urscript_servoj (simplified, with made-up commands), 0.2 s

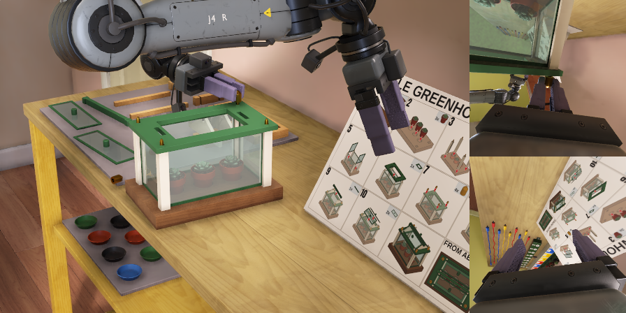R joints -13 20 -15 113 22 -81 34, 405 -304 261, 32 -22 -92, 56 83 0, 94. L joints -21 37 -41 81 -1 43 10, 261 140 179, 62 -77 -12, 78 63 0, 15. Torso joints 727. Base. Camera -17 -1251 688, 18 89 -42, 98 -20 0
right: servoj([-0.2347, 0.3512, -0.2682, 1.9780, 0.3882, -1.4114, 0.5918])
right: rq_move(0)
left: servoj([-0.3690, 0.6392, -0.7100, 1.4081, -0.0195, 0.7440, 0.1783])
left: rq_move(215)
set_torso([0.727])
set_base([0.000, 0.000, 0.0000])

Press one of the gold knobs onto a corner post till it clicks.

left: servoj([-0.3674, 0.6375, -0.7109, 1.4043, -0.0199, 0.7446, 0.1774])
left: rq_move(255)
